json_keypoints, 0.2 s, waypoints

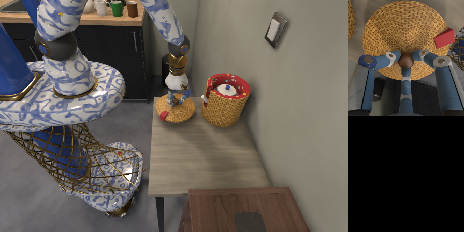R 449 13 75, 0 0 -100, -100 10 0, 21, tips 0 -19 146, 16 10 147, -15 9 146. Base. Camera 412 -557 591, 4 68 -73, 100 -2 4
{"arm": {"points": [448.4, 13.0, 194.6, 469.3, 11.5, 74.7, 428.5, 15.4, 74.5], "thumb": [0.0, -18.8, 146.1], "index": [16.2, 9.9, 146.6], "middle": [-15.2, 9.0, 146.1]}, "base": [0.0, 0.0, 0.000]}

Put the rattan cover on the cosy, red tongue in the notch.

{"arm": {"points": [449.0, 13.8, 214.6, 462.1, 12.1, 94.6, 435.6, 14.7, 94.6], "thumb": [0.0, 3.3, 134.2], "index": [-12.5, -7.3, 126.6], "middle": [11.2, -6.5, 127.7]}, "base": [-0.2, 0.0, 0.000]}
